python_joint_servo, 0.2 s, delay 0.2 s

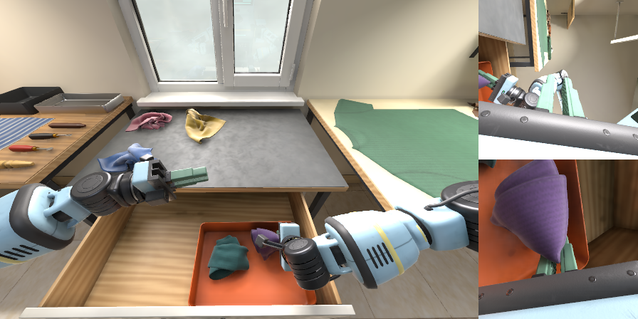R joints 113 34 -121 126 -158 78 23, 457 -139 58, 57 0 -82, 82 -1 57, 8. L joints 86 60 -64 121 159 -20 168, 484 84 337, 23 -97 3, -23 -3 97, 13. Torso joints 258. Base. Head 0 43. Camera 241 0 610, 73 0 -68, 0 -100 0
right.servo_j([1.974, 0.591, -2.104, 2.192, -2.755, 1.360, 0.394])
right.gripper.move(0.008)
left.servo_j([1.509, 1.051, -1.111, 2.121, 2.773, -0.355, 2.929])
left.gripper.move(0.013)
torso.move(0.258)
base.move(0.000, 0.000, 0.000)
head.move(-0.001, 0.750)

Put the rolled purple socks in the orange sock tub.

right.servo_j([1.969, 0.578, -2.136, 2.195, -2.784, 1.365, 0.431])
right.gripper.move(0.005)
left.servo_j([1.510, 1.051, -1.111, 2.121, 2.773, -0.354, 2.929])
